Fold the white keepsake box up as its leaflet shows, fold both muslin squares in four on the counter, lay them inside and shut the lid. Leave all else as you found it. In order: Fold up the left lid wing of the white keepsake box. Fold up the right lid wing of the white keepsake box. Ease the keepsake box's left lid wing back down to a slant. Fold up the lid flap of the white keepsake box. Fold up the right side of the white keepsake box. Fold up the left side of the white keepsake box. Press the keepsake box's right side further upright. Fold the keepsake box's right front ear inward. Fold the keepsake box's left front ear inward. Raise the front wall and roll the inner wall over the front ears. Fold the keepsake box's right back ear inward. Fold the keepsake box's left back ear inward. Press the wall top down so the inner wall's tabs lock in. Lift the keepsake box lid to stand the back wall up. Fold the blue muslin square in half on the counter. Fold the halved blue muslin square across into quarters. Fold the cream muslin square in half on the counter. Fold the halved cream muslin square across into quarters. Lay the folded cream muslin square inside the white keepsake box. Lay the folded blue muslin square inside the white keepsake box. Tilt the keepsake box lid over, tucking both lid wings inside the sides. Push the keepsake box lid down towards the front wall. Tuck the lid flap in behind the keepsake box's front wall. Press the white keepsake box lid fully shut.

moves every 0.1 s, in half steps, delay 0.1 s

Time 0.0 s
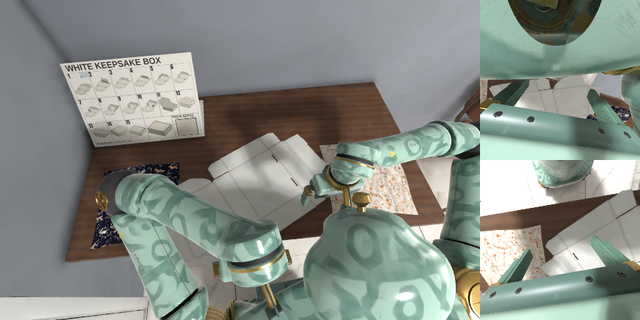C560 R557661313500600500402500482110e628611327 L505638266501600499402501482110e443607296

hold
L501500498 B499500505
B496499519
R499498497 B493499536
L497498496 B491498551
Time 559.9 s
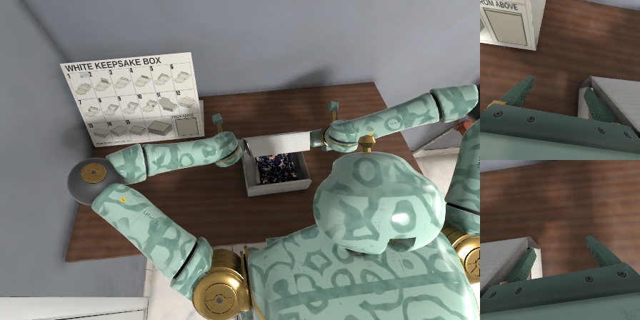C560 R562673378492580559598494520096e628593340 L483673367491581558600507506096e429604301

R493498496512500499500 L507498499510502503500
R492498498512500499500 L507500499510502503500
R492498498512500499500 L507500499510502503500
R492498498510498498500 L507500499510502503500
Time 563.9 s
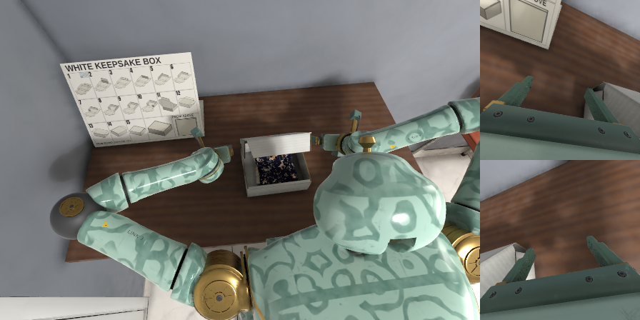C560 R571676377484573566599512510098e642598337 L475676364498575566598488516098e418616287

R502486461482498491500 L505490513483502503500
R502484450478498489491e503488490 L507488517479502503497
R502484445475496488500e504492491 L508488520476502504500
R502486445475496488495e504490493 L508488520476504504497
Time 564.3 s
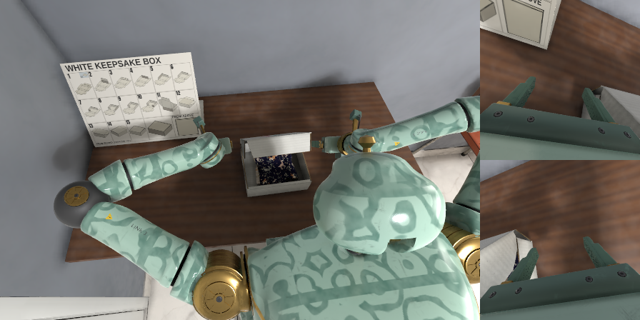C560 R572673368488582556599507510086e642595335 L476674367498583556598492516089e421611292

R501484445477496488500e496488494 L506486519477504502500
R498484441476498490500e492484494 L506484519477502502496
R493488438478498491500 L511486519476502504500
R486492437481498493500 L513486520476502504500
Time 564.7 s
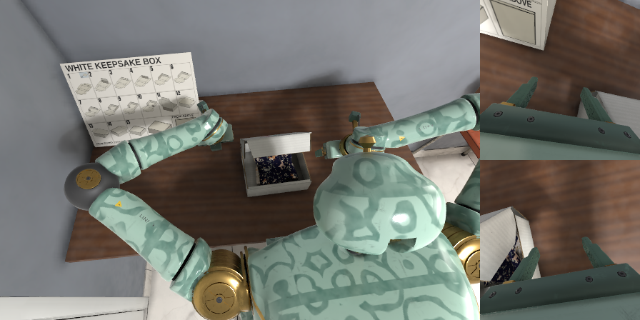C560 R572670356494591541599501512081e642592334 L477671372497591540599496515082e427606299

R479496434485498495500 L517488520479502503500
R476498432487500498500 L524488519481502502500
R473498433489500499500 L533490519484502501500
R469500436489500499500 L542492519487500500497
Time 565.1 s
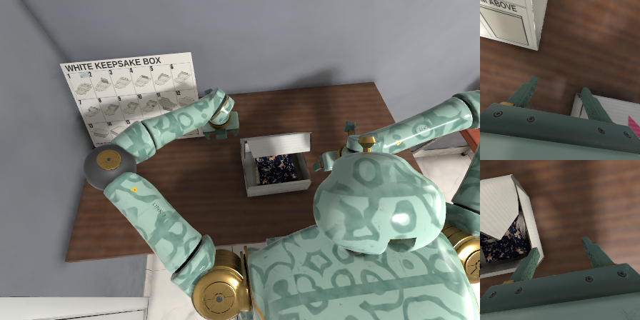C560 R567669342497595531599499513081e636590335 L482669376497597526599500513082e436602307

R461502443 L550494516489500499500
R455504451e434488512 L555496516489500499500
R448506461502500501500 L557496515492500498500
R443508472506500501500 L559498511494500499500
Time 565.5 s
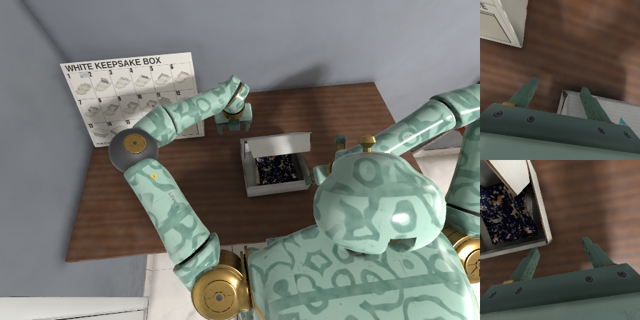C560 R559670331497596528599499513081e624588337 L493668380497599517599501513079e446601316

R436512480510500503500 L559500507496500500500
R432512484512500504500 L559502502496500498500
R433514487514500503500 L561504499
R435518492514498503500 L560506496500500500500
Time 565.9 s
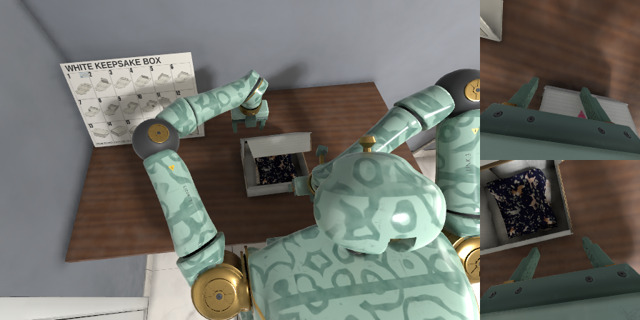C560 R546672327497594535599499512081e605587339 L506668381498599513599500513079e456601322

R436522499516498504500 L562508493
R440526504518500504500 L559506493e544496515
R451524505516500504500 L547504494
R464516505513498502500e451504482 L536502495
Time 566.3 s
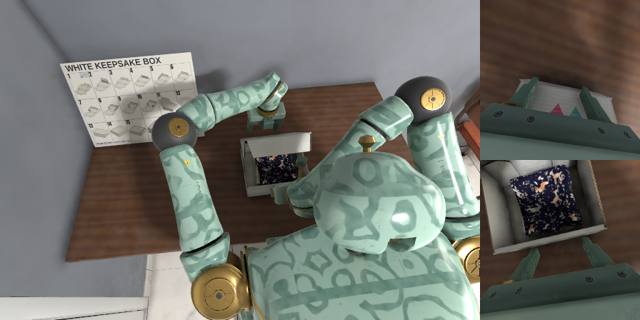C560 R533678327495589546599499512081e587588336 L518670380497599513599501513079e465602326

R480508504e474502489 L521502497
Re490498493
hold
hold
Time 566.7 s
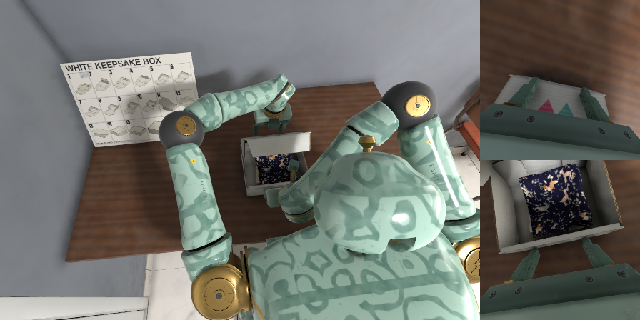C560 R529679328494587550599499513081e580589333 L522670380498599513599501513079e468601328

hold
R502498501 L499498497
R501498503
R500498504502500501500 L499498497
R499500506
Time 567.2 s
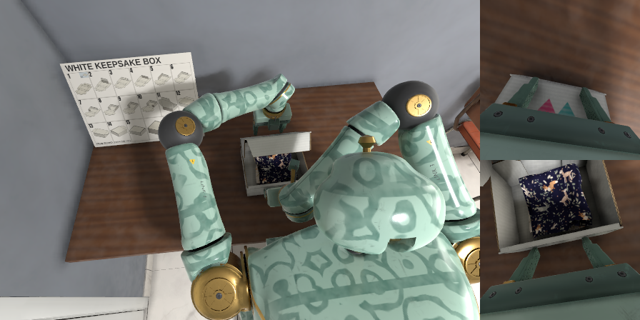C560 R529679328494587549599499513081e580589333 L522670380498599513599501513079e468601327

R499500506 L500500496
R499500506
R500500509502500501500
R500500509
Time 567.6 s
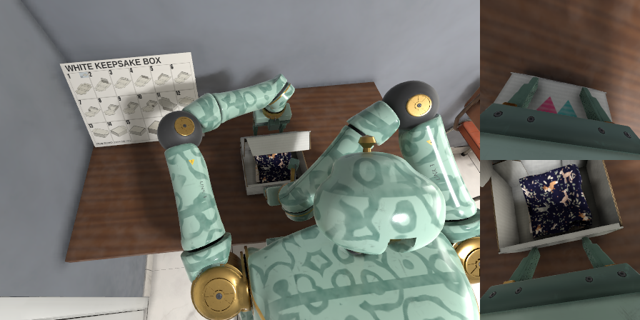C560 R529679329494586550599499513081e580589333 L521670380498599514599500513079e467601327

R499500511 L502504496
R499500511
R499500511503500499500 L500506496
R498500508
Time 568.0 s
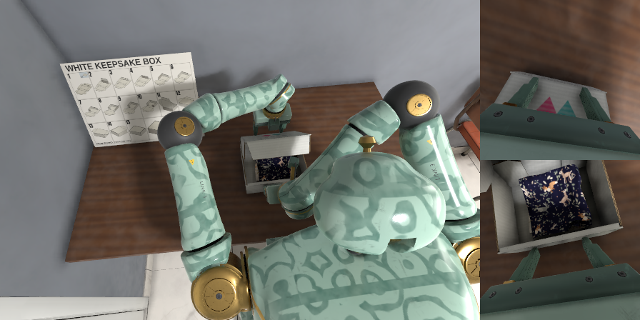C560 R529679331494586550599500513081e581589334 L522670380498599514599500513079e467601327

R498500508502500501500
R498500508
R499500511502500501500 L501504498
R497500510
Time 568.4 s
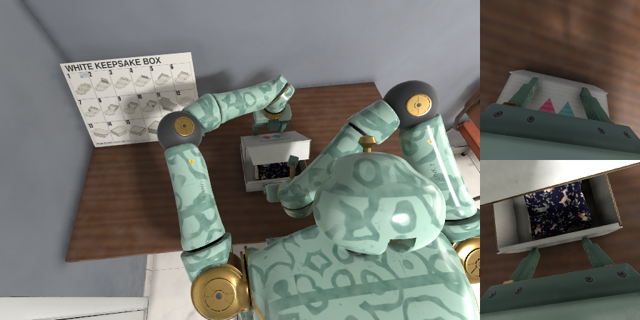C560 R529679332494586551599499513081e581589334 L521671380498599514599500513079e467601327

R498500508
R498500508502500501500 L500504496
R500500509
R500500509 L501504498
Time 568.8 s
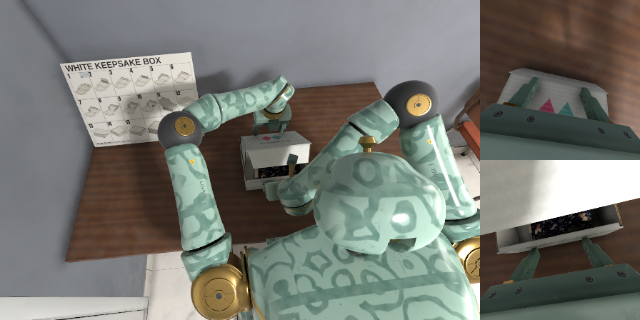C560 R528680333494586551599500512081e581589334 L521671380498599514599500513079e467602327

R500500509503500499500
R499500506
hold
hold
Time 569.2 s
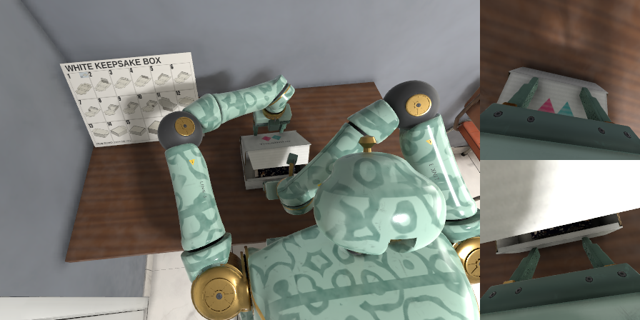C560 R528680334494585552599499512081e581589334 L522671380498599514599500513079e467602327

hold
R499500506 L501504494
L500502491
R498498508 L500502491
R497498510 L501502494
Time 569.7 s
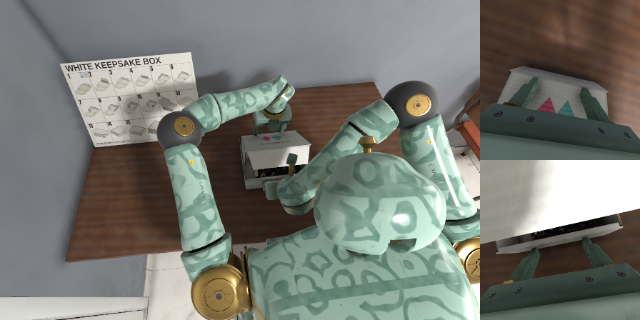C560 R528680334494585552599499512081e581589334 L522670379498599514599500513079e467601327

R499500511 L501500494
R500500509 L502498492
R498498508 L501498489
R498498508 L502498487
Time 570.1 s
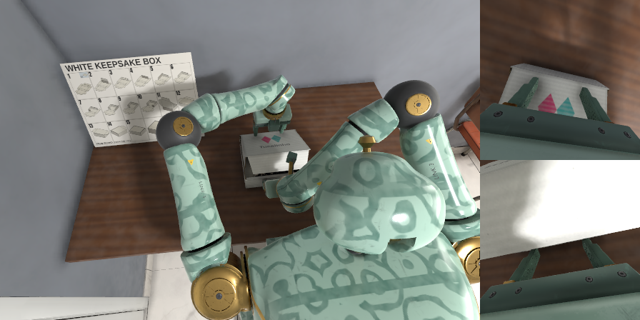C560 R528680335494585552599499512081e582589334 L522670379498599514599500514079e467601327

R498500508 L502498487496502500500
R498500508 L502498487
R498498508502498501500 L502498487
R498498508 L502498487
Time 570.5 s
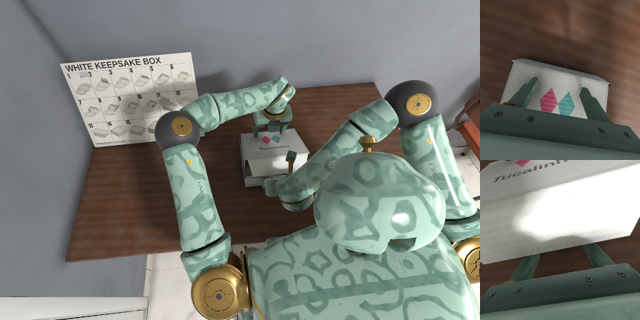C560 R528680336494585552599499512081e582590335 L522669377498599513599500513079e466600327

R500500509 L503498490497500501500
R500500509 L503496490
R499498506 L503496490
R499498506 L501496489497502501500
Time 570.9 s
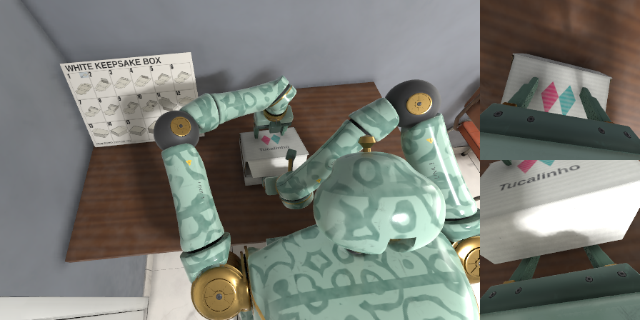C560 R528680338494585552599499513081e582590335 L522669375498599512599500514079e466600326

R499498506 L501496489
R499500506 L501498489
R499500506 L501498489498500499500
R499498506 L502496492496500498500
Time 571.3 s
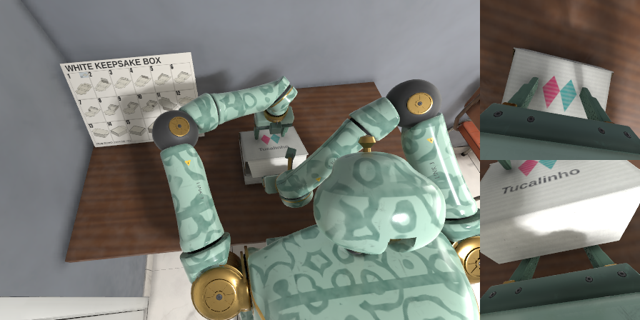C560 R528680339494585552599499513081e583590335 L522668374498599511599501513079e466599326

hold
hold
L499500497
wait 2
R500494496500500500500
